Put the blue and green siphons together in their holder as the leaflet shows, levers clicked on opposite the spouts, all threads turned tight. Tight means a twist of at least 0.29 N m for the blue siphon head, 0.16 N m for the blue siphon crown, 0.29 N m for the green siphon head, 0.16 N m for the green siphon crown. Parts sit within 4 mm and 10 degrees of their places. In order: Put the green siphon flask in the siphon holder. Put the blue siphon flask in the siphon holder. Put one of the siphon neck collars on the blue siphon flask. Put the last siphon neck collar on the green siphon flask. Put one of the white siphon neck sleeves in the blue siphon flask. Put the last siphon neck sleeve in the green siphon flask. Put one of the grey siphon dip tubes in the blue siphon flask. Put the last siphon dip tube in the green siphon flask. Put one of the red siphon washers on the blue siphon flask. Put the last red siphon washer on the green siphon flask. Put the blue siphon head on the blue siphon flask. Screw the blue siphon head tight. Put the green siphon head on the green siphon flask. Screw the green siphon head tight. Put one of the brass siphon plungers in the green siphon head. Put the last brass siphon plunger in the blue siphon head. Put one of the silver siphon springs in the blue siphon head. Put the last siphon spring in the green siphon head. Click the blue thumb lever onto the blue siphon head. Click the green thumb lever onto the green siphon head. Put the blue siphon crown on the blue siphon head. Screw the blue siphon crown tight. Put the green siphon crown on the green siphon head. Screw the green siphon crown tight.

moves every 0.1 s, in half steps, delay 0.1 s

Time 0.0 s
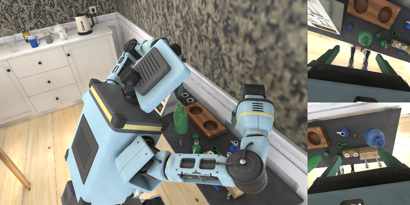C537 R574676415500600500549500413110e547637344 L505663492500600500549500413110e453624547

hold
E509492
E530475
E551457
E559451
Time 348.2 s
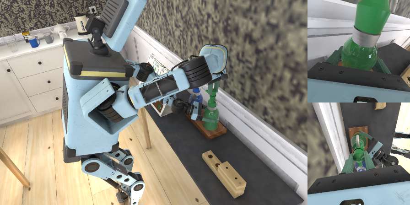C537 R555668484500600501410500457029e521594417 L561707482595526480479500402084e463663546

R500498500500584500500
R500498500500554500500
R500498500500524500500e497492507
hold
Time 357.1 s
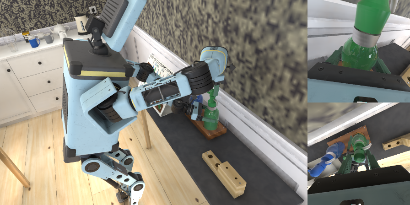C537 R555668484500600500535500406044e523601414 L561707482595526480479500402084e463663546

R501500498500388500500
R500498500500388500500
R500500500500388500500e503510499
R500502500500386500500
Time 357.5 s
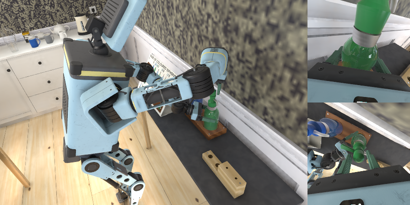C537 R555668484500600500593500463044e524604414 L561707482595526480479500402084e463663546

R500500500500386500500e502506501
R501500498500390500500
R500500500500390500500
R500500500500388500500e503512499
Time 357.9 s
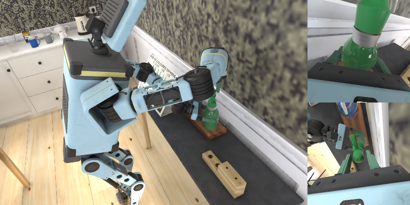C537 R555668484500600500590500544044e525606413 L561707482595526480479500402084e463663547

R500500500500388500500
R498500499500388500500e501506498
R498500499500392500500
R500498500501408498500
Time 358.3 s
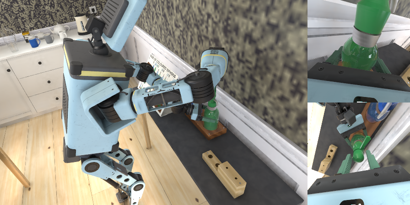C537 R555668484500600500528500596044e525608413 L561707482595526480479500402084e463663547

R501502498500432500460e501504498
R501500498500462500460
R500500500500488500463
hold
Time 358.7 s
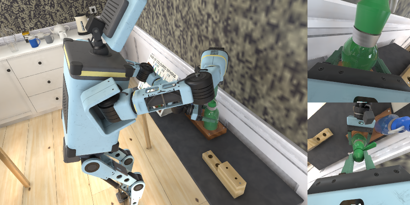C537 R555668484500600500486500599030e525609413 L561707482595526480479500402084e463663547

R500500500500504500500
R500500500500526500500
R500500500500554500500
R500500500500582500500e497488501
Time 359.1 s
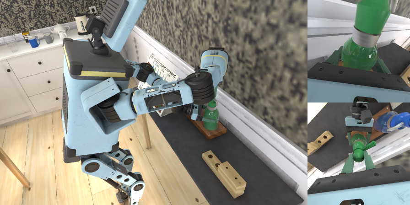C537 R555668484500600500499500600029e525609413 L561707482595526480479500402084e463663547

R499500502500602500500
R499500502500612500500
R499500502500612500500e497490501
R499500502500612500500
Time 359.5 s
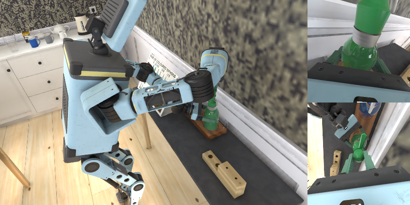C537 R555668484500600500568500573029e525608413 L561707482595526480479500402084e463663547

R499500502501614498500
R501500503501616498500e497490501
R501500503500614500500
R501500503500614500500e496484505
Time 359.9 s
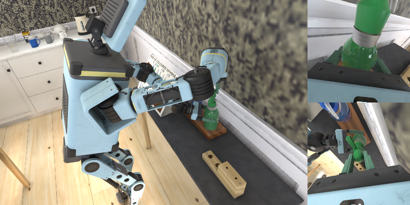C537 R555668484500600500600500497029e525606413 L561707482595526480479500402084e463663547

R501500503501612498500
R501500503501614498500e497486503
R502500501501614498500
R502498501500614500500e496484505
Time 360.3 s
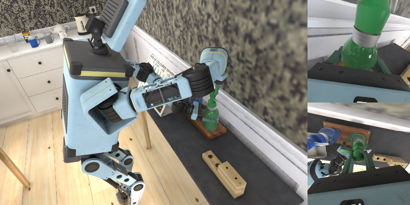C537 R555668484499600500565500424029e524603414 L561707482595526480479500402084e463663547

R502498501500614500500
R501498503501614498500e495480507
R501498503501616498500
R502498501501614498500
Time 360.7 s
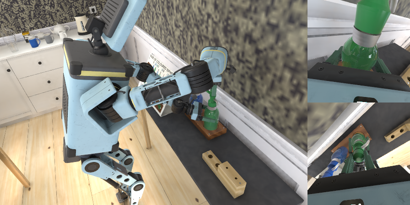C537 R555668484500600500486500401029e523600415 L561707482595526480479500402084e463663547

R502498501500610500500e494480508
R502498501500590500500
R499498502500566500500
R499498502500558500500
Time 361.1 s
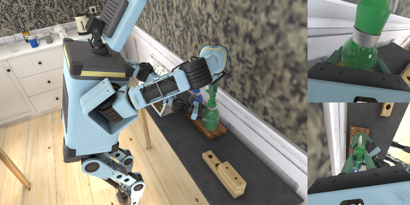C537 R555668484500600500425500434030e522596416 L561707482594526479478500402084e463663547

R502498501501554498500
R502498501501552498500
R502498501500548500500e494488504
R502498501500532500500
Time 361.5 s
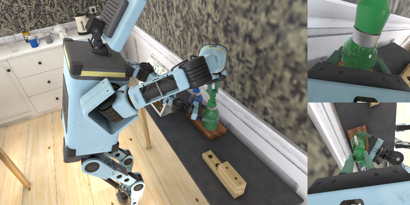C537 R555668484500600500406500467029e522595416 L561707482594526479478500402084e463663547

L499500497500498500500
hold
hold
R500500500500502500520 L499500497500498500526
hold
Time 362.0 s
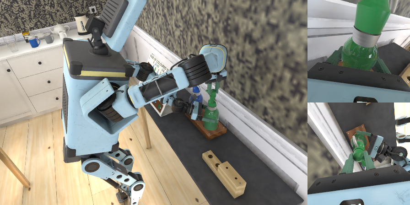C537 R555668484500600500403500475029e521594417 L561707482594526479478500402084e463662547

hold
R501500498
hold
hold
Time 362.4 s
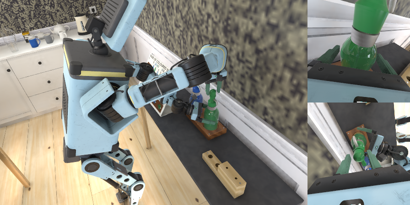C537 R555668484500600500403500476049e521594417 L561707481594526479479500402110e463662546

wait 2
L486496502
L468492508
L443486514e488494552
R499498502 L427480518e484492561
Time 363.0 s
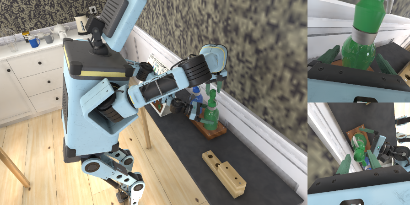C537 R555668484500600500403500476049e521594417 L558706482594526480479500402110e462663550

R499484502 L434480515e484494552
R498466499 L449480511499500502500e488492538
R495442498500496500500 L468466503501500507500e501476527
R486424496500488500500 L474450499502500514500e514454524
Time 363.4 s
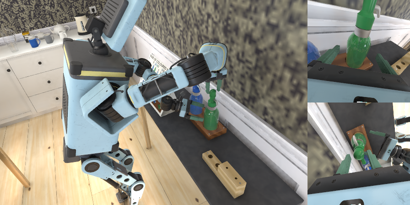C537 R555665484500600500403500476049e521593417 L544702485594527480479500402110e459661560

R456434491500470500500 L451450496506498531500e521430522
R424462484500454500500 L418462492511498549500e522420519
R405492478500442500500 L394486488514500557500e519430511
R399516475500438500500 L381512491514500558500e514448502
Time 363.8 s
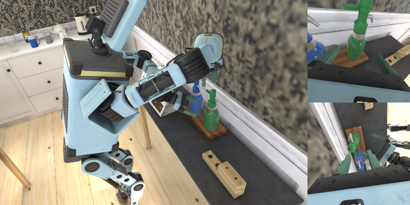C537 R546652482500600500410500457049e518585411 L533692484586547482480499402110e463648566

R399530475502438501500 L381524507514500558500e508462506
R399538477501438503500 L382528525515500561500e501468513
R400542478499438502500 L391528550515500561500e489474530
R404538480500440500500 L403524571513498560500e479474543
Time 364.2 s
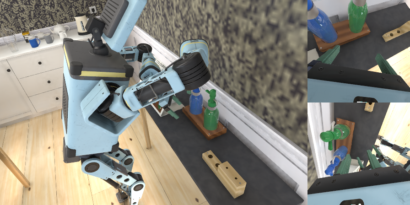C537 R524657476500600501439500421049e516585401 L507696486558580488479500402110e464639568

R410538480499448502500 L417526590513498560500e472476553
R424530484499460502500 L431520597514498558500
R447522487499476502500 L442516592511500551500
R468512493500490500500 L451512581506500540500
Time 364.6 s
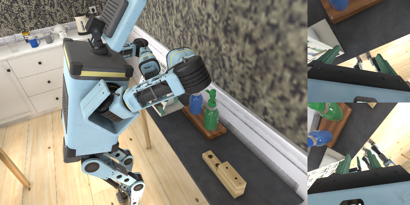C537 R506665472500600500473500404049e517587399 L489701503520598497479501402110e458634578

R486506496 L466510557505498524500
L482506536504498511500
L493502516
hold
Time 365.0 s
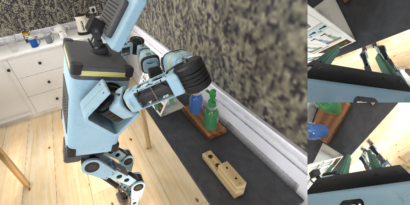C537 R501667471500600500478500402049e517587399 L481702516501600500479500402110e452633586

R500500500
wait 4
L502502501
hold
hold
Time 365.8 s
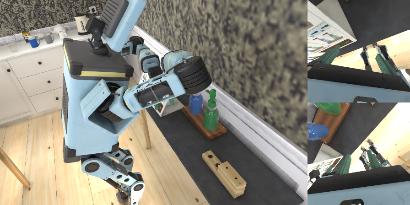C537 R501667471500600500478500403049e517587399 L481702516501600501479501402110e452633586

hold
hold
hold
hold
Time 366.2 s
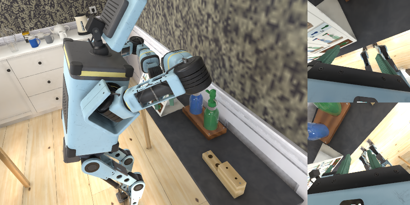C537 R501667471500600500478500403049e517587399 L481703517500600500479501402110e452633586

hold
hold
hold
hold
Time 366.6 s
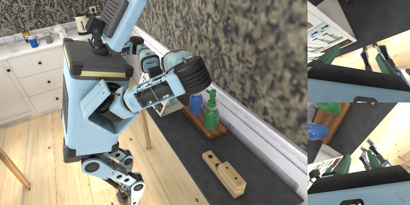C537 R501667471500600500478500403049e517587399 L481703517500600500479501402110e452633586

done
